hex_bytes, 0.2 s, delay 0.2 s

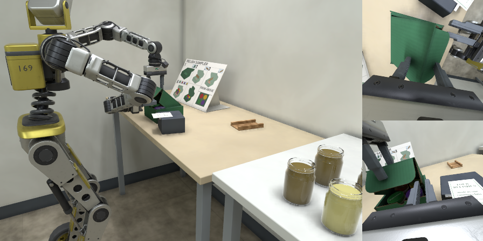R -139 334 1267, 89 2 45, 45 4 -89, 14. L -134 288 1371, 0 100 0, -87 0 -49, 58. Base. Camera 1250, 0 32 95, 100 0 0

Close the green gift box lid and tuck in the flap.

8508AC7F37E47F179ADFD7FC83D8629BF8017FD8F8800800800
